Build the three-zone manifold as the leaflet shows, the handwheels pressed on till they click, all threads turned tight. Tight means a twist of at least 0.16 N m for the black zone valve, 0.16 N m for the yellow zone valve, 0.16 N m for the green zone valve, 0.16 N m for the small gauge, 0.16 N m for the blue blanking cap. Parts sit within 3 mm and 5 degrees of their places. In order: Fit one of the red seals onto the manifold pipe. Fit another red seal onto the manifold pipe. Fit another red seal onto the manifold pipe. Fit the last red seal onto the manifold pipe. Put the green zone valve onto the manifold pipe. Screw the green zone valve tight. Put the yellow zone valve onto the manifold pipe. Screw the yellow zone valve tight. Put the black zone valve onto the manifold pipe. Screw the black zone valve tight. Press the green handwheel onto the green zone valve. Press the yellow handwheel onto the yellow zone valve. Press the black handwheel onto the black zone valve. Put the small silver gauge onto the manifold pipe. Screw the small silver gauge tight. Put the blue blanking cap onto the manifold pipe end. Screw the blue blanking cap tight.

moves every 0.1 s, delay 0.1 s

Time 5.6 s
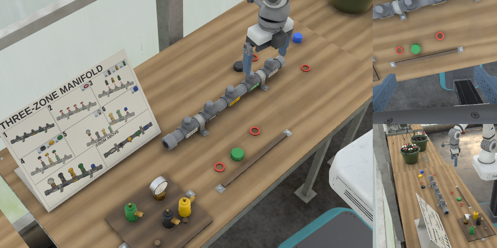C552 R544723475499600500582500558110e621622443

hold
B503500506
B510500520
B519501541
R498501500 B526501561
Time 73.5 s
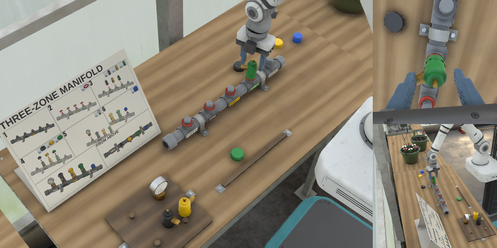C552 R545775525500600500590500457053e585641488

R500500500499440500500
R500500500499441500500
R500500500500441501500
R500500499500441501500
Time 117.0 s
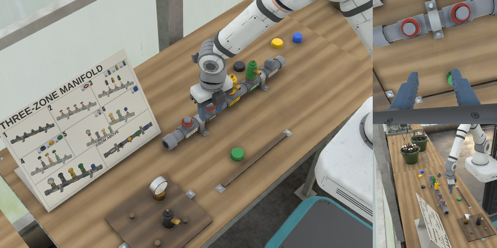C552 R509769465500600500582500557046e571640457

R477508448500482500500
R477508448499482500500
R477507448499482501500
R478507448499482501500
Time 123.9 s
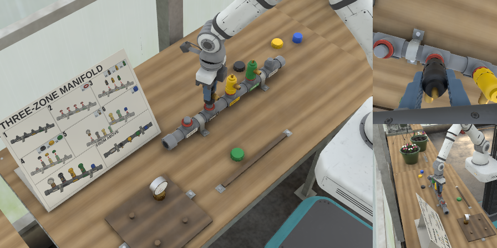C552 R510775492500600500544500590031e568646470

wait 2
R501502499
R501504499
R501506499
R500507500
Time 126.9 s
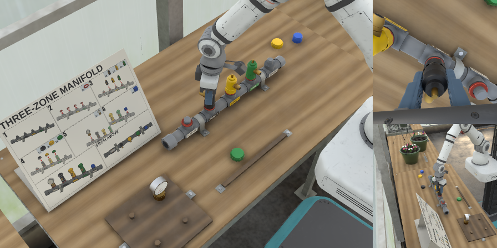C552 R510779492499600500481500402031e566648471

R502501499500500499510
hold
hold
hold
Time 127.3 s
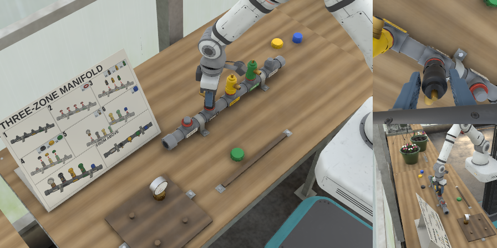C552 R511780492499600500481500402041e566649471

R499498500
R499490500
R499483500500496500500
R500485500499477500500
R500493500499455500500
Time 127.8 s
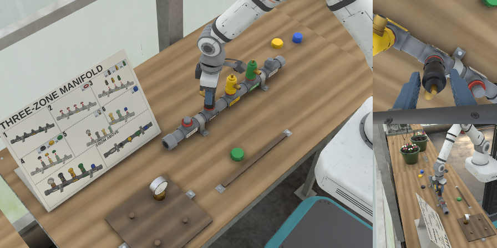C552 R511777492500600500482500402041e567647470

R500498501500443500500
R500499500500441500500
R501499499500441500500
R500500500500441500500
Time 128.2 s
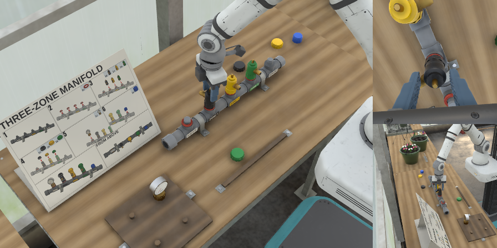C552 R510774492500600500543500410041e568646470

R500500500499440500500
R500500500499440500500
R500500500500441500500
R500500500500441500500
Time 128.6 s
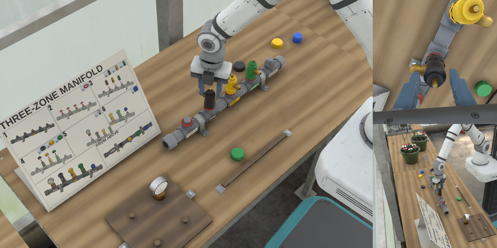C552 R510774492500600500598500483041e568646470

R500500500500441500500
R500500500499440500500
R501500500499440500500
R500500500500441500500
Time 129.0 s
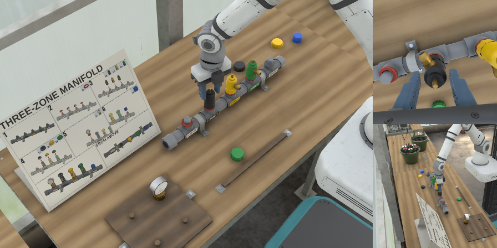C552 R510774492500600500578500562041e568646470

R500500500500441500500
R500499500500441500500
R500499500499441500500
R501500500499440500500
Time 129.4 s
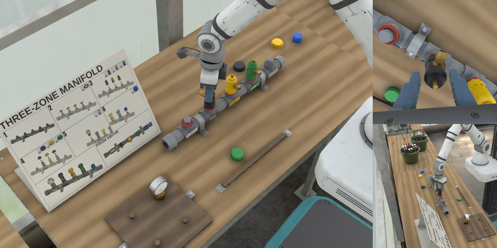C552 R510774492500600500516500599041e568646470

R500500500500440500500
R500500500500441500500
R500500499500441500500
R501500500499441500500
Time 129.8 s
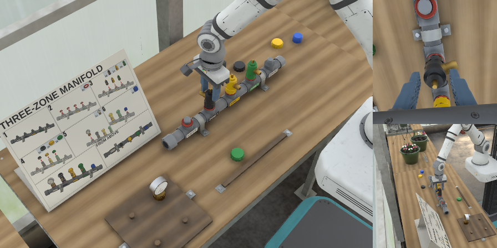C552 R510774492500600500429500570041e568646470

R500500500499440500500
R500499500499440501500
R500500500500441501500
R501500500500441501500
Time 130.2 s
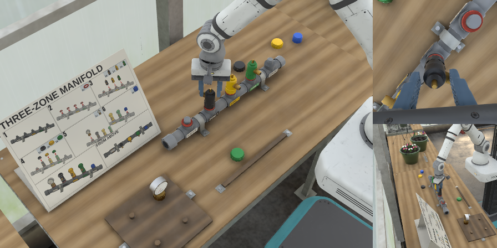C552 R510774492500600500400500493041e568646470

R500500500500441500500
R500499500500444500500
R500499500500464500500
R500500500500486500500
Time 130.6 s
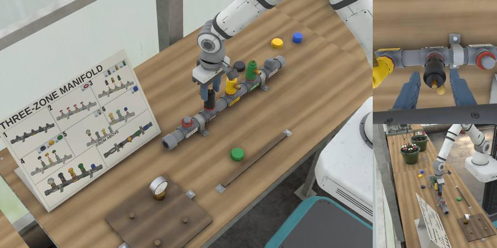C552 R511774492500600500437500422041e568646470

R500500500
hold
R500499500500500500479
hold
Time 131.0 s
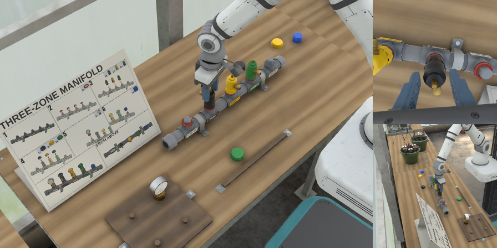C552 R511774492500600500448500415041e568646470

R500500500
hold
hold
hold
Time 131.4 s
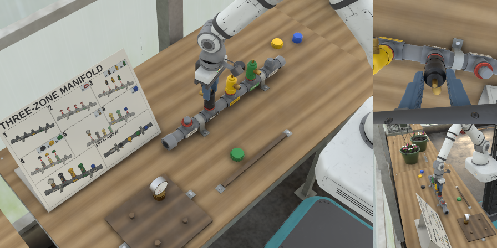C552 R510774492500600500448500415031e568646470

R500500499500504500500
R500500499500523500500
R500500499500545500500
R500500499500557500500
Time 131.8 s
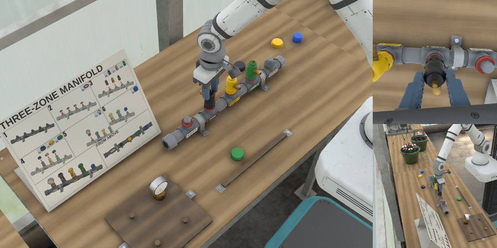C552 R511774492500600500431500427031e568646470

R500500499500560500500
R500500499500560500500
R500500499500560500500
R500500499500560500500
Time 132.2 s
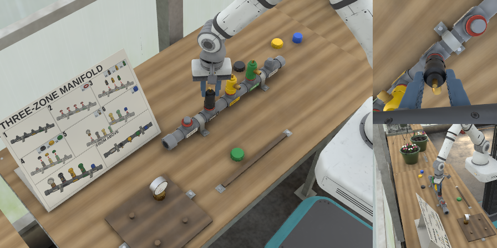C552 R511774492500600500400500492031e568646470

R500500499500560500500
R500500499500560499500
R500500499500560499500
R500500499500560500500
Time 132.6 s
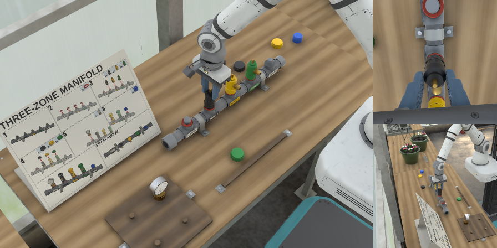C552 R511774492500600500436500577031e568646470

R500500499500560500500
R500500499500560500500
R500500500500560500500
R500500500500559500500
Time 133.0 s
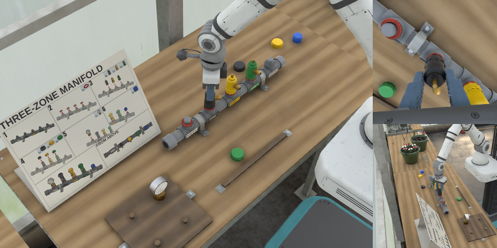C552 R511774492500600500515500599031e568646470

R500500500501559499500
R500500500501559499500
R500500500501560499500
R500500500501560500500
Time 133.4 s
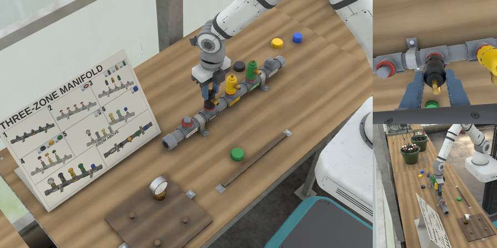C552 R511774492500600500584500554030e568646470

R500500500501559500500
R500500500500559499500
R500500500500560499500
R500500500500560499500
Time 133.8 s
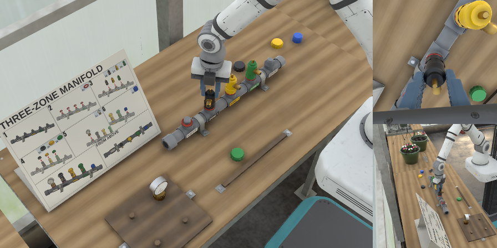C552 R511774492500600500599500484031e568646470

R500500500501559499500
R500500500500559499500
R500500500500560500500
R500500500500560500500
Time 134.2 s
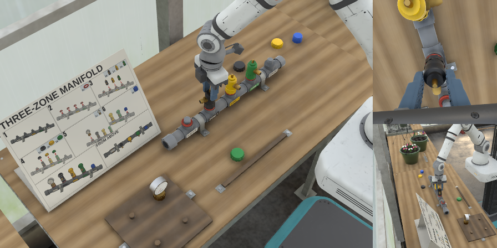C552 R510774492500600500553500415031e568646470

R500500500500556500500
R500500499500536500500
hold
R500500499500502500500
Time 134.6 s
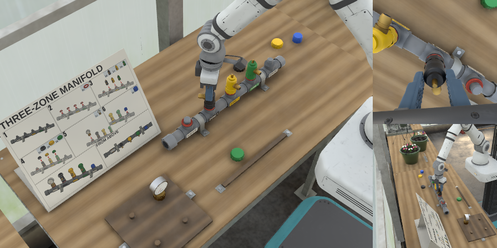C552 R510774492500600500483500401031e568646470

hold
R500500499500500500510
hold
hold
hold
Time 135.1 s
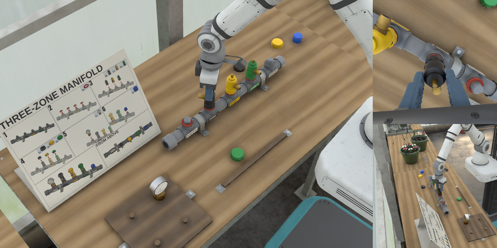C552 R510774492500600500481500402035e568646470

hold
hold
R501500500500496500500
R501499500500477500500
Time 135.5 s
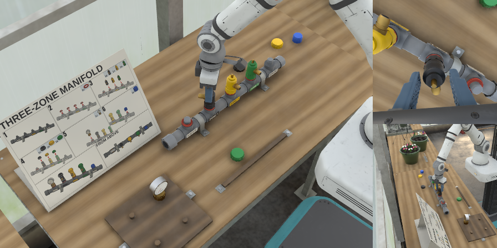C552 R510775492500600500482500402041e568646470

R500499501500455500500
R500499500500443500500
R500500500500441500500
R500500500499441500500
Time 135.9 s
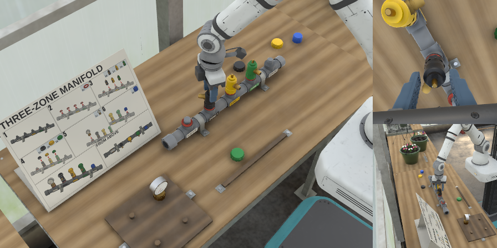C552 R511774492500600500543500410041e568646470

R500500500499441500500
R500500500499440500500
R500500500500440500500
R500500500500441500500
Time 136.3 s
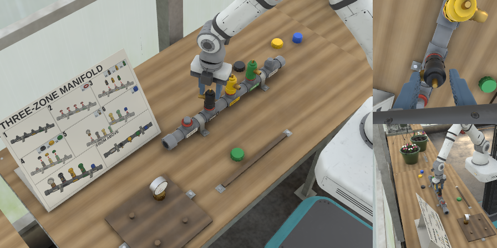C552 R511774492500600500596500473041e568646470

R500500500499441500500
R500499500499441500500
R501499500499441500500
R501500500500440500500
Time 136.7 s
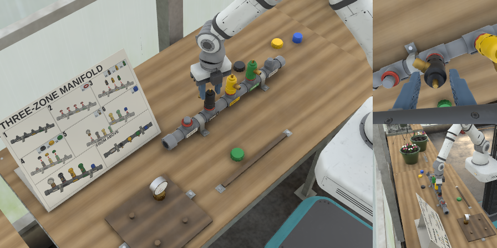C552 R510774492500600500585500553041e568646470

R500500500500440500500
R500500500500441500500
R500500500499441500500
R500500500499441500500
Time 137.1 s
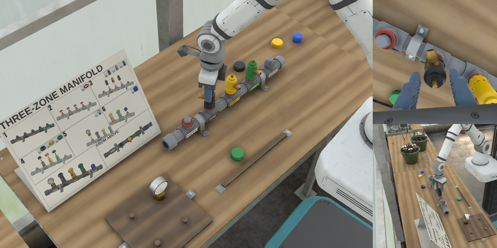C552 R511775492500600500516500599041e568646470

R500499500499441500500
R500499499500441501500
R500500500500440501500
R500500500500440500500
